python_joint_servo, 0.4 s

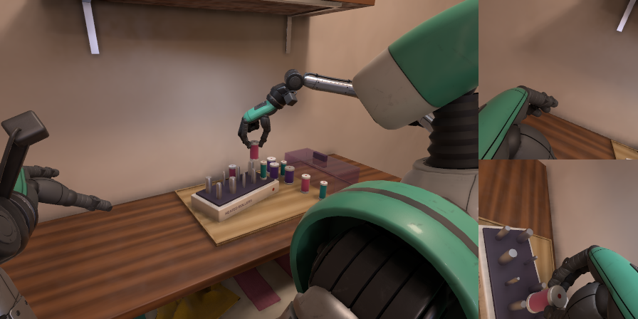R joints 125 43 -95 90 99 -61 -3, 610 -104 195, 13 -8 -99, 65 76 2, 20, tips 15 29 124, 24 63 126, 6 64 125, -10 42 56, -22 42 51. L joints 25 37 52 121 79 -88 42, 450 409 260, 49 -73 -48, -87 -43 -24, 96, tips 15 12 123, 21 -106 124, 4 -106 125, -13 -107 122, -28 -104 102. Torso joints 169. Base. Camera -8 452 452, 73 -59 -35, -63 -78 -1
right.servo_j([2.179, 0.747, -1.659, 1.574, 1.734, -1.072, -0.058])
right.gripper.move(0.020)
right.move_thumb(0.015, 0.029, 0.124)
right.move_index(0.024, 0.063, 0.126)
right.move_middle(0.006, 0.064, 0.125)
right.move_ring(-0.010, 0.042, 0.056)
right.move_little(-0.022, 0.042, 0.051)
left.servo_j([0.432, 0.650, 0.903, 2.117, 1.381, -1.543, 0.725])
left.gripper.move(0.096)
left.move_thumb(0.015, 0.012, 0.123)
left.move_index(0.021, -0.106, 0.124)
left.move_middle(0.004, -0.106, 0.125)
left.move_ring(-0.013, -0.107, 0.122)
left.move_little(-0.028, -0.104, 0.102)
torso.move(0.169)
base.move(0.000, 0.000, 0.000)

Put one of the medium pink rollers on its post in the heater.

right.servo_j([2.146, 0.760, -1.656, 1.577, 1.742, -1.049, -0.076])
right.gripper.move(0.005)
right.move_thumb(0.017, 0.041, 0.120)
right.move_index(0.023, 0.056, 0.123)
right.move_middle(0.006, 0.058, 0.123)
right.move_ring(-0.011, 0.042, 0.056)
right.move_little(-0.021, 0.042, 0.051)
